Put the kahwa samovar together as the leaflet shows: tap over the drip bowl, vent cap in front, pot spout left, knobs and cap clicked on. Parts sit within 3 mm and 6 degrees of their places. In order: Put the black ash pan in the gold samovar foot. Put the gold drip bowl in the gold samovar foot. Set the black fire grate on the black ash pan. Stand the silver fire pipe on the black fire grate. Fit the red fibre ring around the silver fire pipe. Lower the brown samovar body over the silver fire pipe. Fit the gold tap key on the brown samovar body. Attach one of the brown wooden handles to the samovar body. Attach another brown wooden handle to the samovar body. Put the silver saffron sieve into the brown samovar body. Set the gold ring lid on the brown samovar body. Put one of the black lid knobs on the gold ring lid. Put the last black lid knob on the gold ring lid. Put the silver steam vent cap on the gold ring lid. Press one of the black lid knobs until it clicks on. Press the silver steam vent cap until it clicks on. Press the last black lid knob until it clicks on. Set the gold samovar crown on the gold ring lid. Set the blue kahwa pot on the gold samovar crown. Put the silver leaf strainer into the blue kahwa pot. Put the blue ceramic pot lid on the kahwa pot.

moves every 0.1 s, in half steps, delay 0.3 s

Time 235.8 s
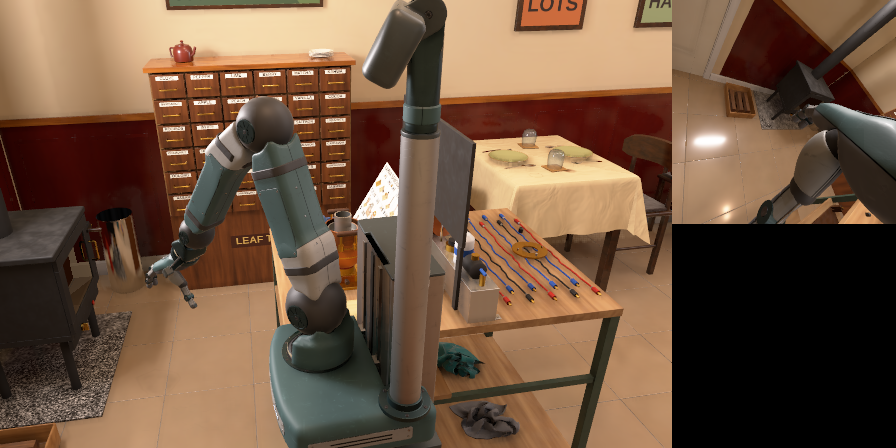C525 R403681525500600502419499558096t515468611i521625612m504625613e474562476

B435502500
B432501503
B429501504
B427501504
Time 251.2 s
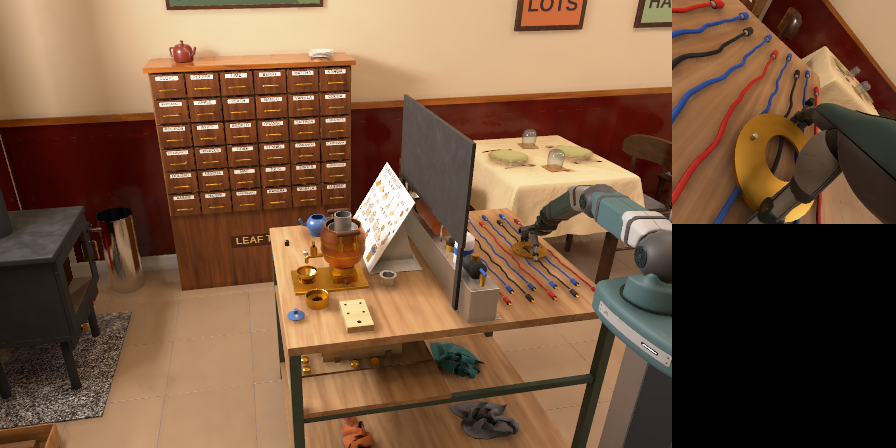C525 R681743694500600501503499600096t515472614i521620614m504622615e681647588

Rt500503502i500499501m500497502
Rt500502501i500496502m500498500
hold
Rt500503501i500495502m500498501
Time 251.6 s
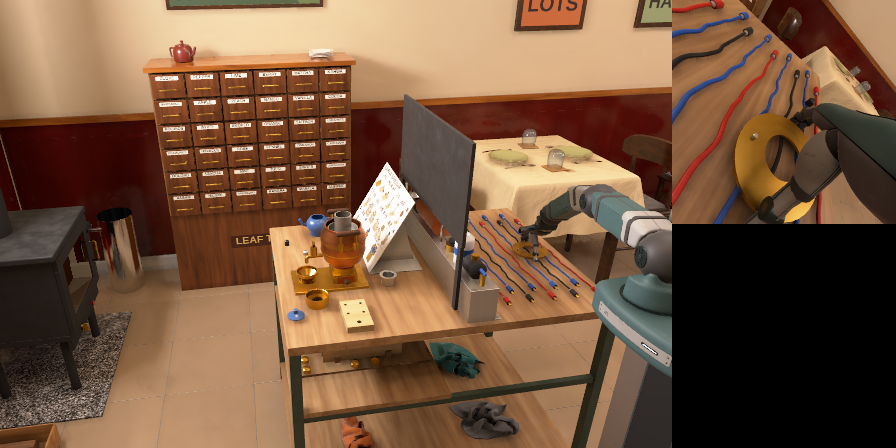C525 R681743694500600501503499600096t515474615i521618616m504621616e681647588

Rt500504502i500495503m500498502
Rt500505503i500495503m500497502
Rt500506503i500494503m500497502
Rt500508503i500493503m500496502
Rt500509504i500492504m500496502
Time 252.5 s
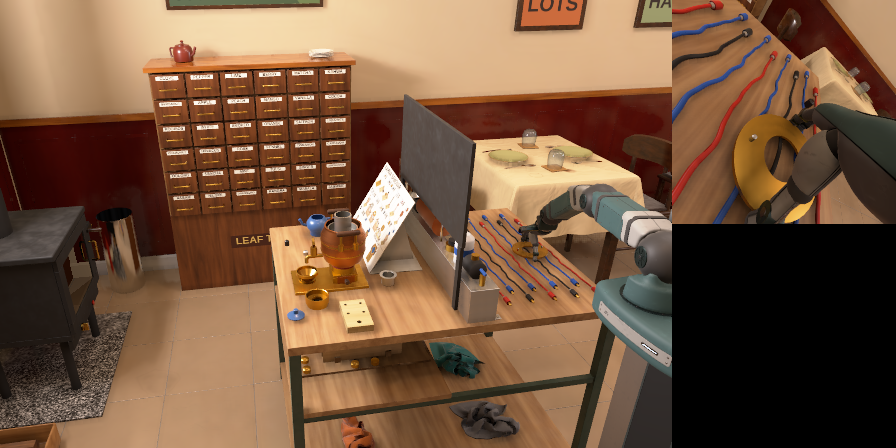C525 R681743694500600501503499600096t515478617i521615619m504616619e681647588

R500464500t500515505i499487505
R500460500
R500468500t500517505i500486505m500496501
R500480500
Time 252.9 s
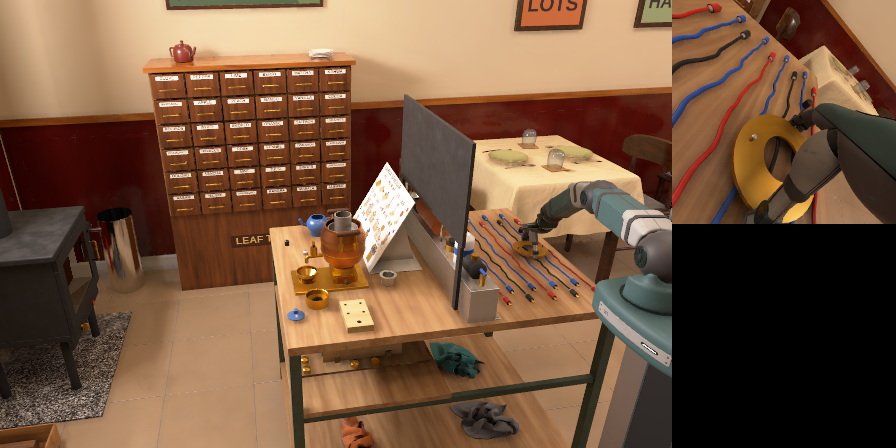C525 R681740694499600501504499600096t516479618i521614619m504614620e682644588

R500490500
hold
hold
R496478492500498500500
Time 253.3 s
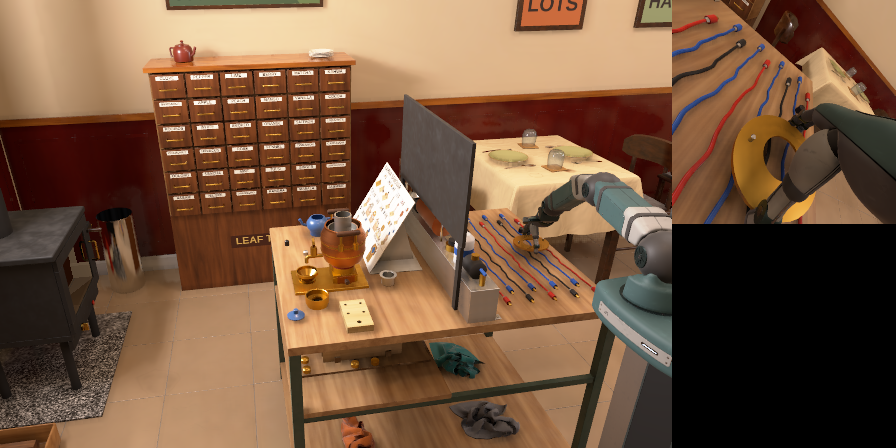C525 R681734694499600501504499600096t515480618i521615619m504614620e682639588

R493452482500498498500t501515505i499484505
R489424471
R488410465500498500500
R486398461500498500500
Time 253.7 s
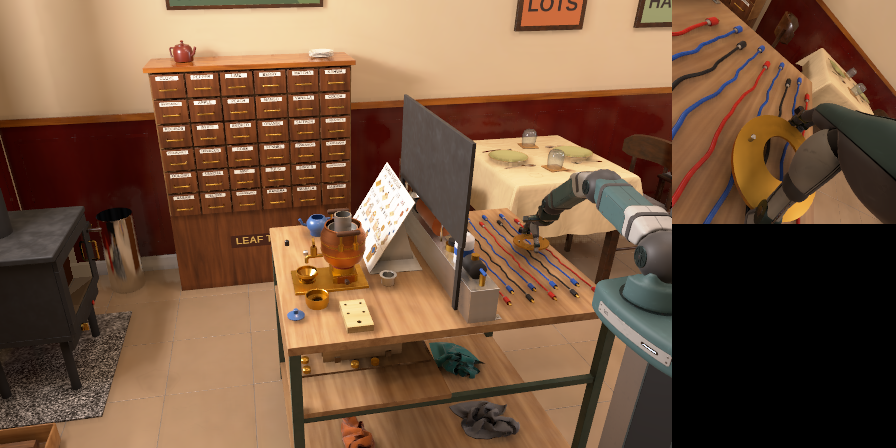C525 R681732693500600501503499600096t515480618i522615619m504614620e681636588

R486394459500498500500
R484392457
R484392457498498500500
R484392459498498500500
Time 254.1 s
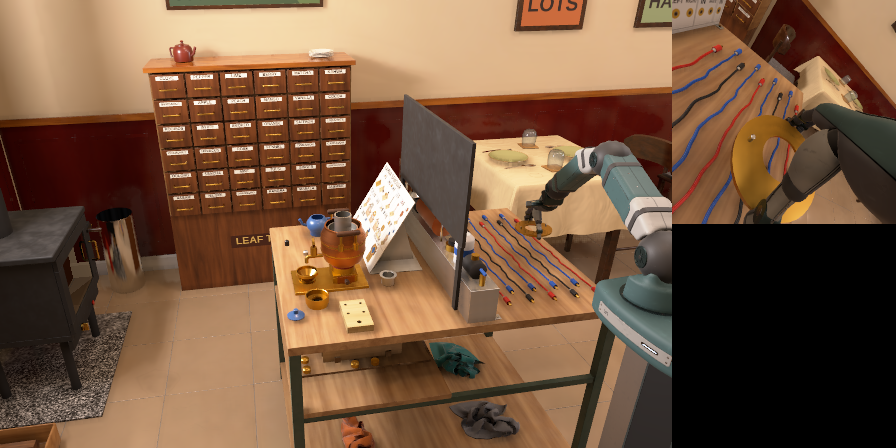C525 R678711685500600502502498600096t516479618i521614620m504613620e680610581

R486392459498498500500
R484392459498498500500
R484392459500498500500t499517505m500497501
R484392459500498500500
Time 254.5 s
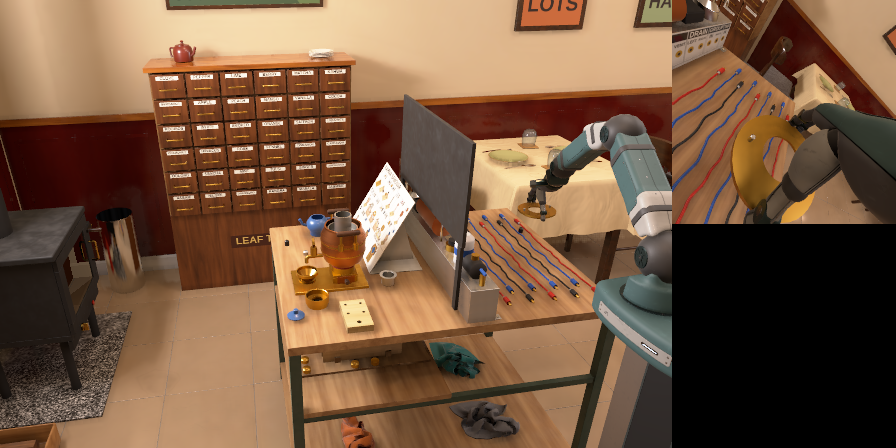C525 R675691677500600502501498600096t516479618i521614620m504613620e679595573

R484392459
R484392459498498500500
R484392459498498500500
R484394459500498500500
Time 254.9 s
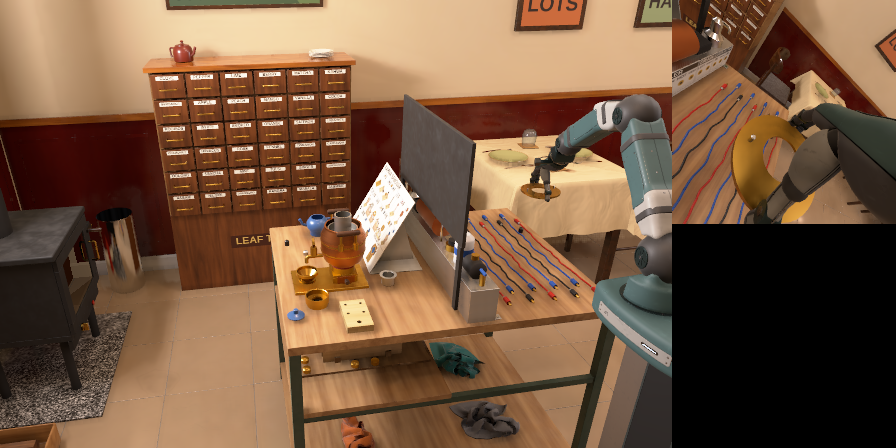C525 R671667668499600502499498600096t515479618i521614620m504614620e678578558

R484394459500498500500
R484392461498498500500
R484392461498498500500
R484392461500498500500
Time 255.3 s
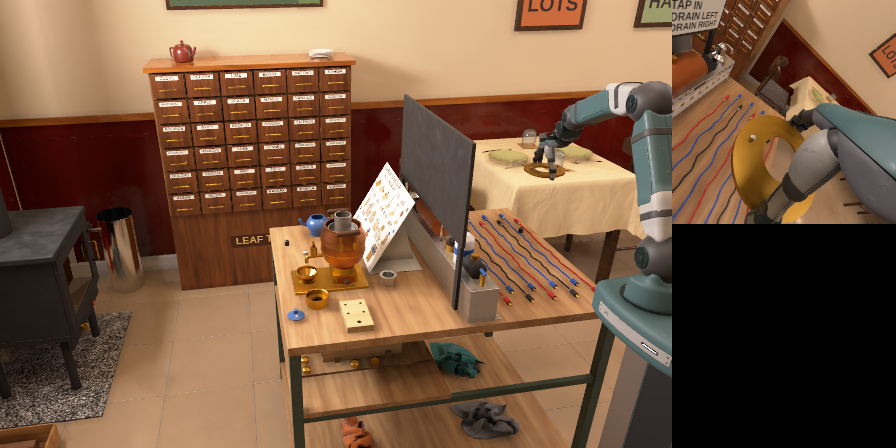C525 R669648660499600502497498600096t515479618i521614620m504614620e677571548

R484392459500496500500
R484394459
R484394459
R484394459500498500500
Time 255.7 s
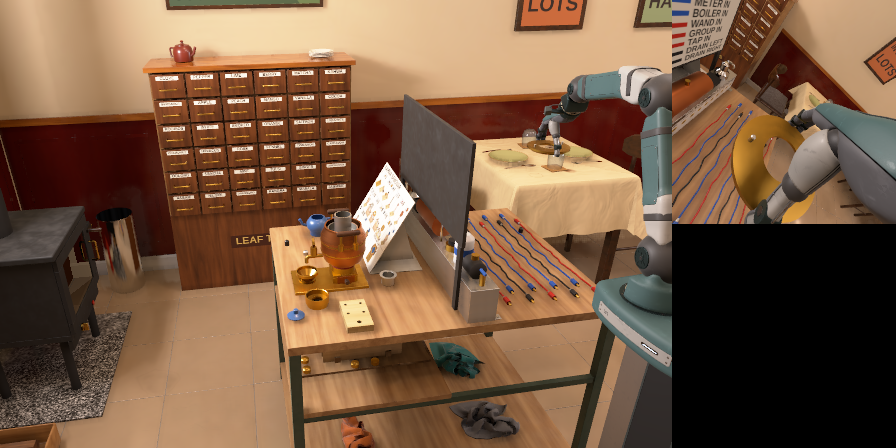C525 R665626652499600502495498600096t515479618i521614620m504614620e677564536

R484394459500496500500
R484398461t501517505m500498500
R486402463498496500500
R488416469
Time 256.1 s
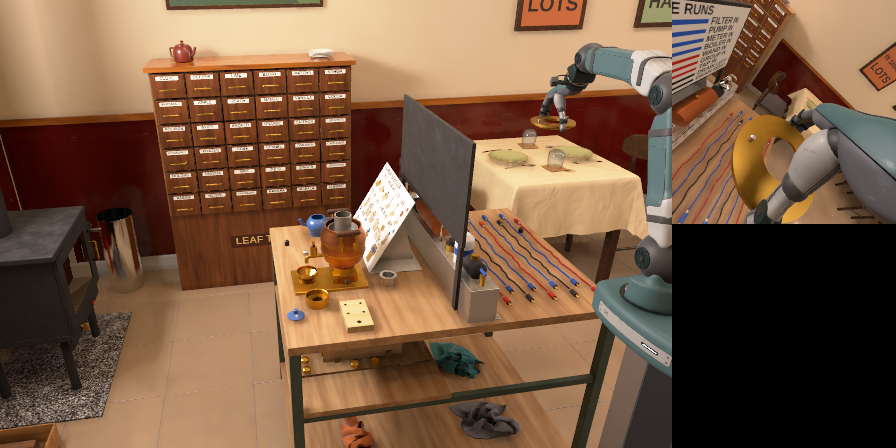C525 R662601642498600502493497600096t515479618i521614620m504614620e677561525

R489430473500498500500
R491448480500498500500
R493462486
R496480494
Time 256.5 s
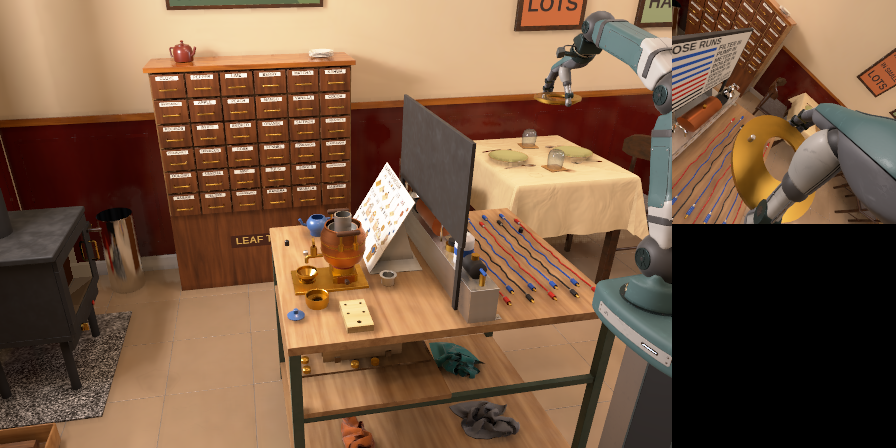C525 R660585636498600502491498600096t515479618i521614620m504614620e677560523

R498492498
hold
hold
hold
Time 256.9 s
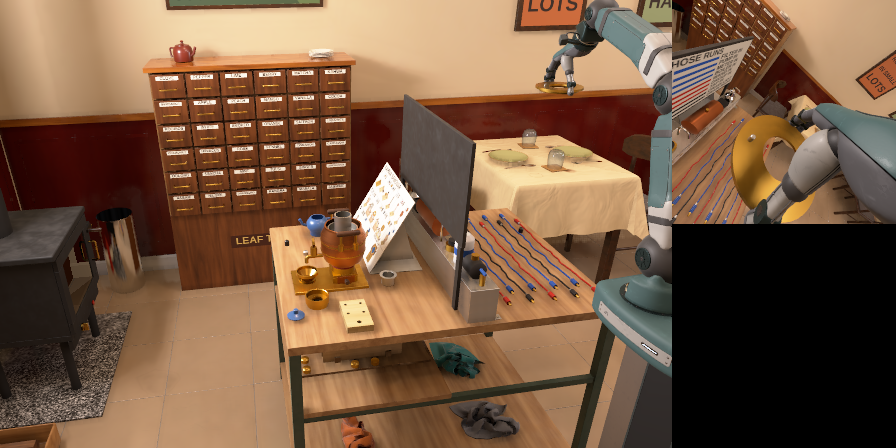C525 R659579634498600502490498599096t516479618i521614620m504614620e676560522

B503500500
R500500500i499484505 B508500500
B514500499
B519500499
B525500499
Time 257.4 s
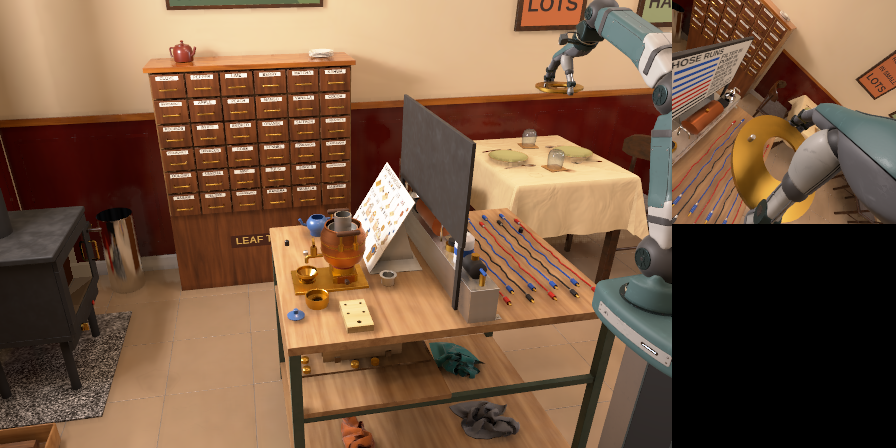C525 R658579633498600502490498599096t516479618i521614620m504614620e675560522

B530500499
B536500498
B541500498
B546500498
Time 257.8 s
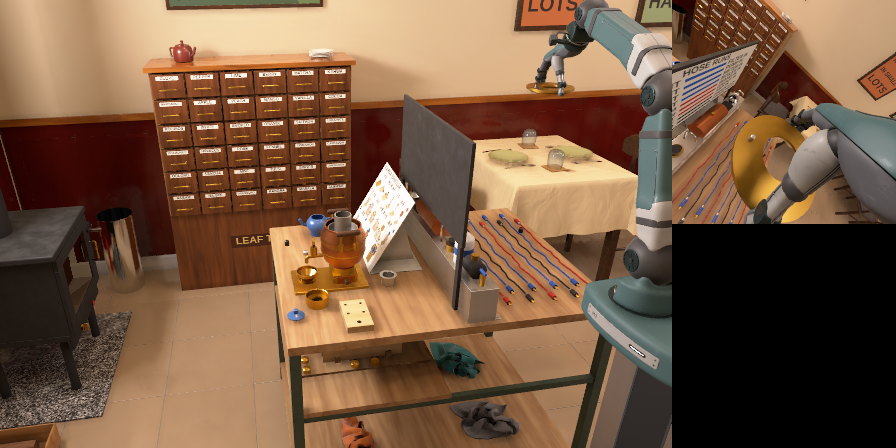C525 R650579631498600502490498599096t516479618i521614620m504614620e669560521

B550500498
B554500498
B558500497
B563500497
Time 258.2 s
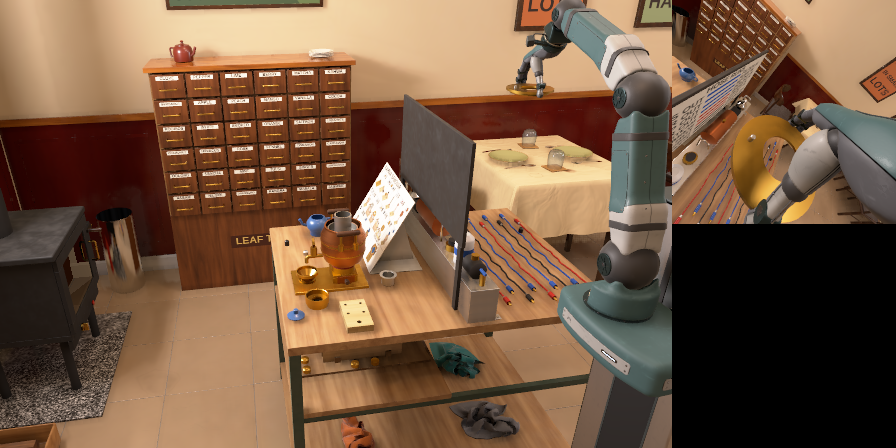C525 R631579627498600502491498600096t516479618i521614620m504614620e648560515

B566500497
B569500497
B571500497
B574500497
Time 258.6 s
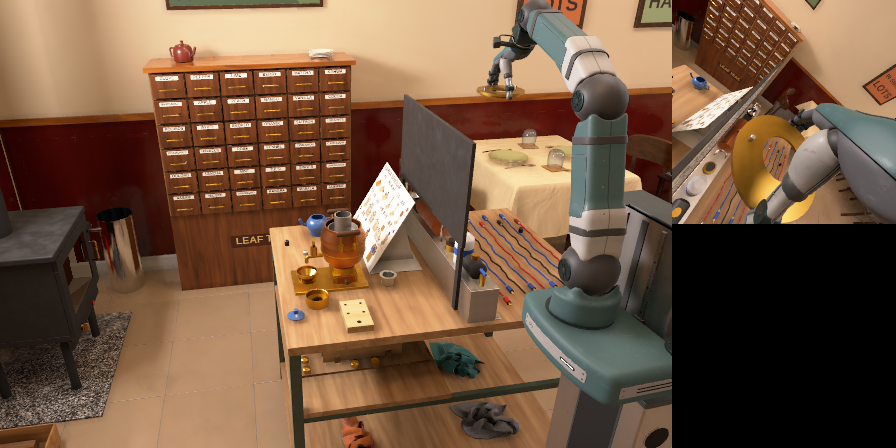C525 R611579622498600502491498600096t516479618i521614620m504614620e630560511

B575500497
B577500496
Ri499483505 B577500496
B578499497
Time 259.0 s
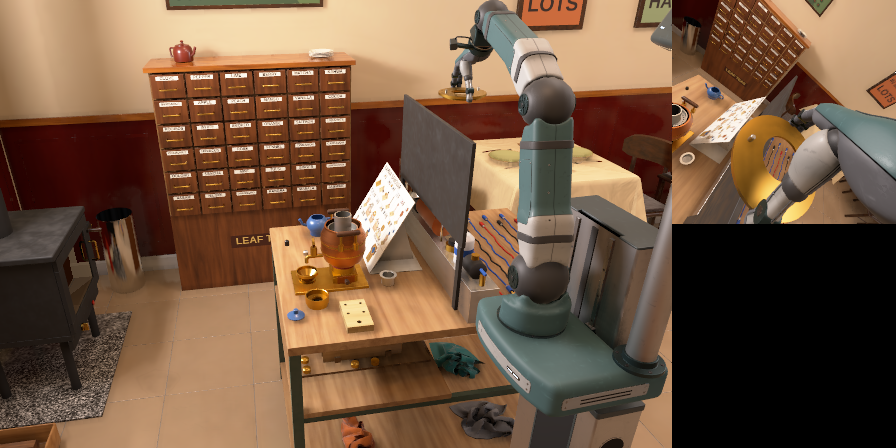C525 R583579615498600502492498600096t516479618i521614620m504614620e602560504

B578500497
B578500498
B578500498
B576499496
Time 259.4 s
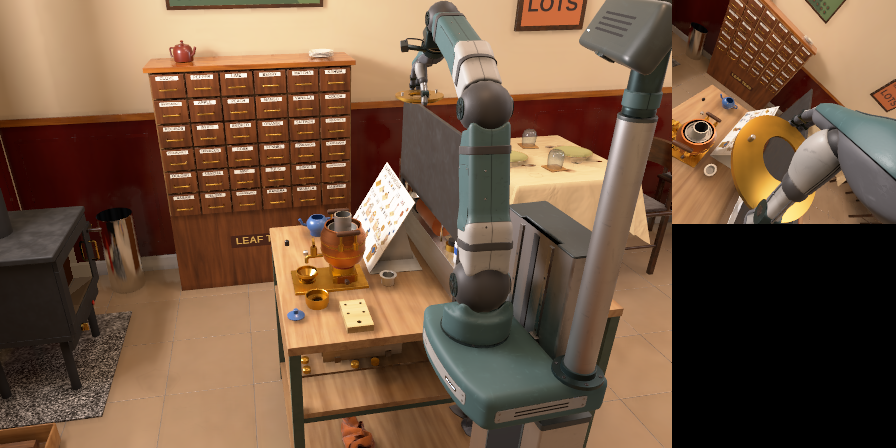C525 R553579608498600502493498600096t516479618i521614620m504614620e571560497

B575499497
B572500498
B570500499
B567500498
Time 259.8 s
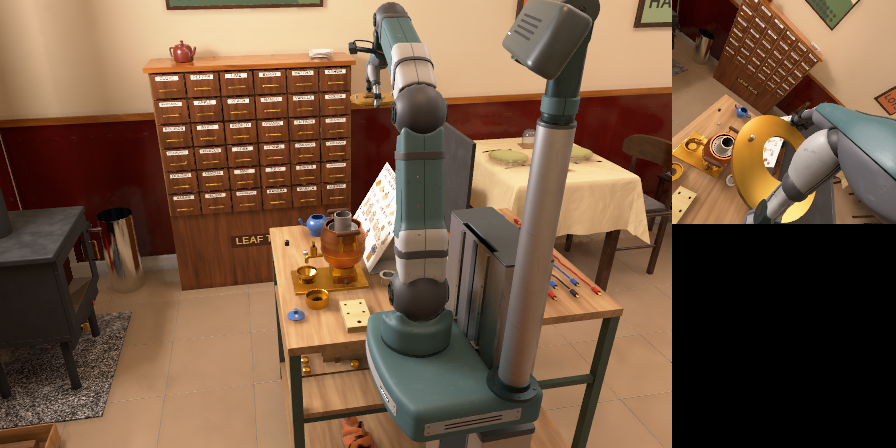C525 R523579601498600502494498600096t516479618i521614620m504614620e539560490

B564500497
B560500497
B557500497
Rt500518505m501499500 B553500497
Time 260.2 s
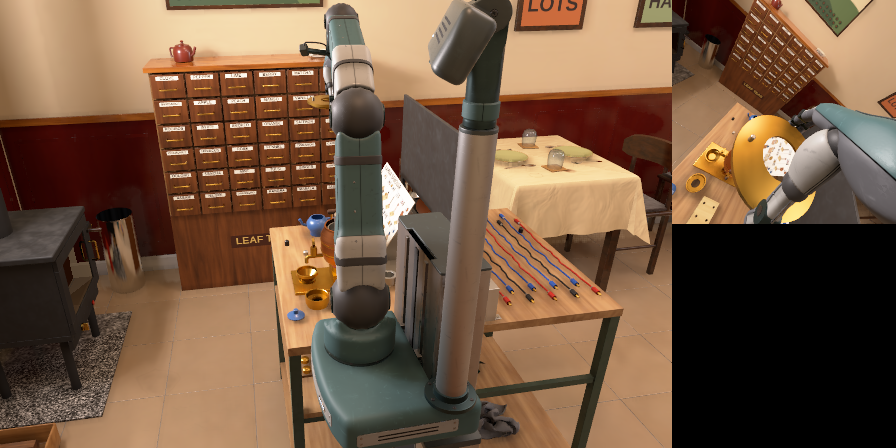C525 R495579595498600502494498600096t516479618i521614620m504614620e511560484

B548500498
B543500498
B538500499
B533500499
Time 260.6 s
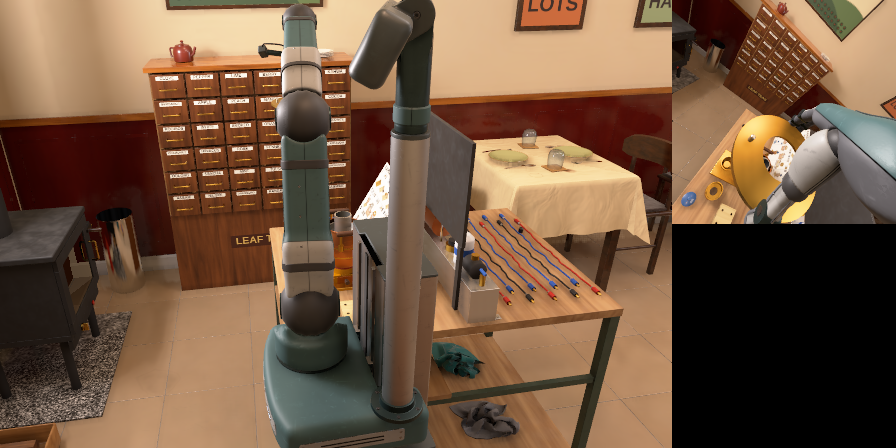C525 R471579590498600502495498600096t516480618i521614619m505615620e483560478

B528500499
B522500499
B517500499
B511500499
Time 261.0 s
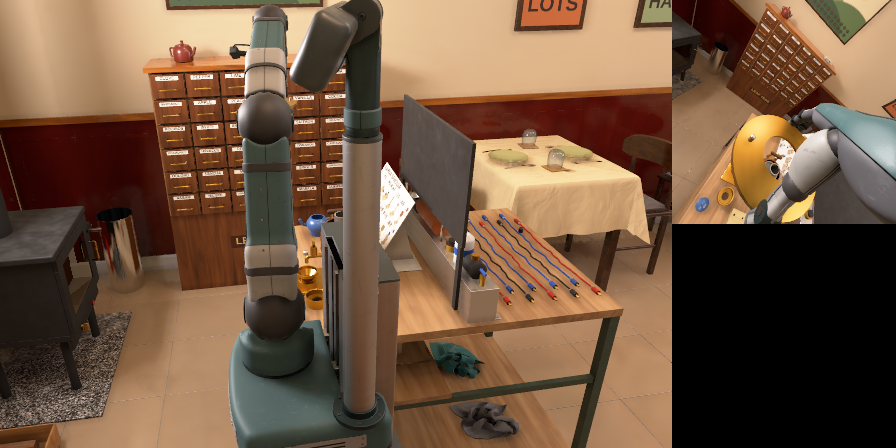C525 R459579588498600502496498600096t515480618i521614619m505615620e472560476

Rt501517505i499482506m500498500
B502500498
B504500493
B509500486
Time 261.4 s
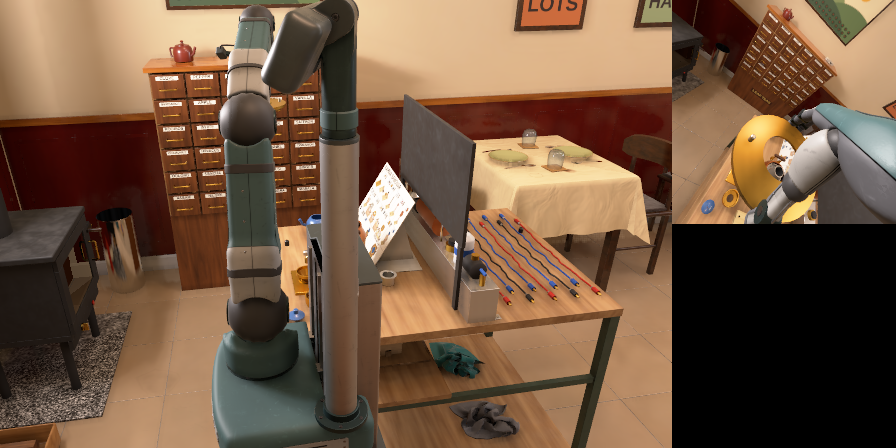C525 R453579586498600502496498600096t515480618i521614619m505615620e464560475

B514499478
B518499471
R502498500 B522499464
B526499459
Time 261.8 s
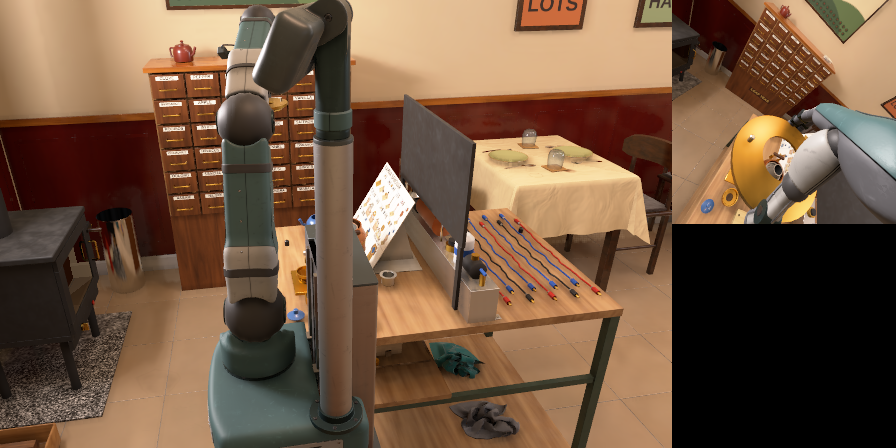C525 R454579587498600502498498600096t516480618i521614620m505615619e463560475

B530498452
R498500500 B533498447
B536498442
B539498438
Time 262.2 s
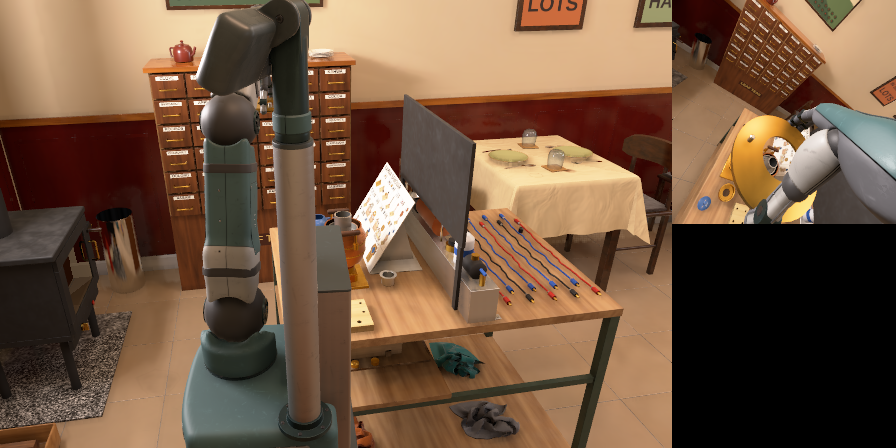C525 R459578587499600502509498600096t516480618i521614620m505615619e456560475

B542497432
B546497427
B548496424
R500500500 B549496421
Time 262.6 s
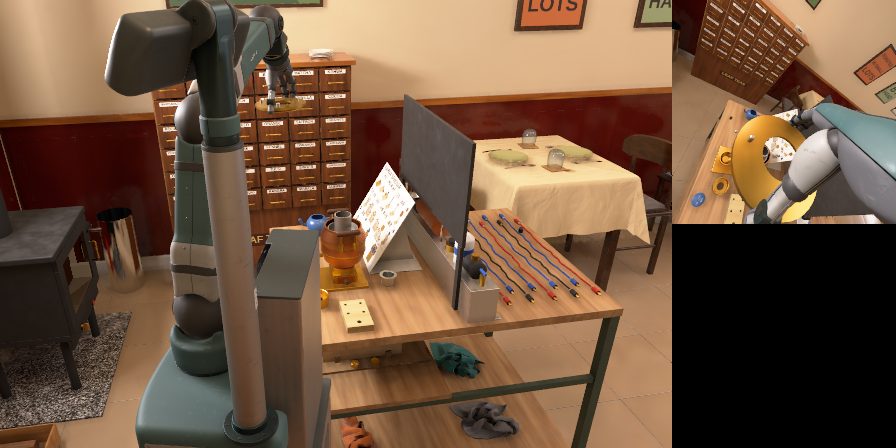C525 R467579587499600502527498596096t516480618i521614620m505615619e445560477

B551496417
B552496417
B554495413
B555495412
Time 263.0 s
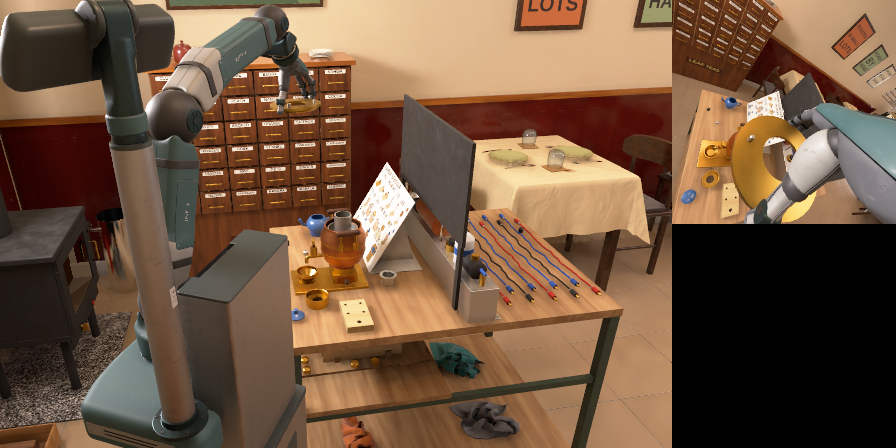C525 R478579585500600502550498586096t516480618i521614620m505615619e427560485

R502498500 B555495413
B554495414
B554495412
B554495414
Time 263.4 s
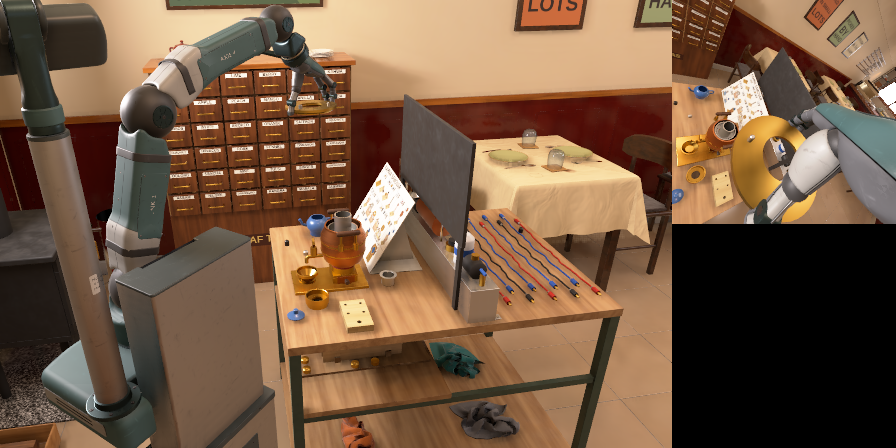C525 R486579580500600502568498573096t516480618i521614620m505614619e416560493

B553495416
B552495417
B550495420
B548496424
